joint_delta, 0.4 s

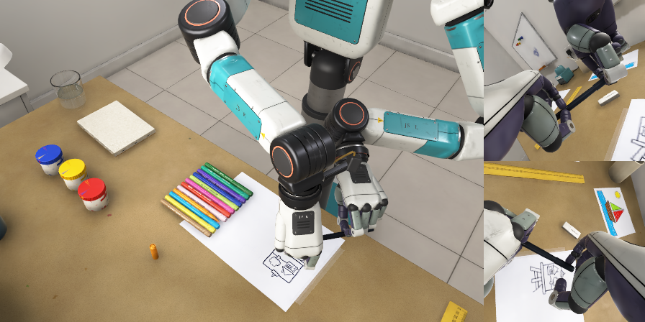R joints 74 -12 -88 59 69 -77 28, 459 216 116, -35 -31 -88, 62 63 -47, 11, tips 18 26 104, 17 70 105, 7 34 82, -8 30 74, -18 32 67. L joints 5 45 -42 132 -32 -103 91, 402 284 115, 37 29 -88, -60 -65 -46, 0, tips 19 -38 104, 20 -55 103, 7 -33 70, -8 -29 64, -17 -31 57. Torso joints 424. Camera 838 384 739, -54 -43 -72, -64 77 1

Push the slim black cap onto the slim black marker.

R519538507500525500459502t500498500i500502500m499502505r500501503l500500502 L466537517519514516523501t502482487i504516487m500500500r500500499l501500501
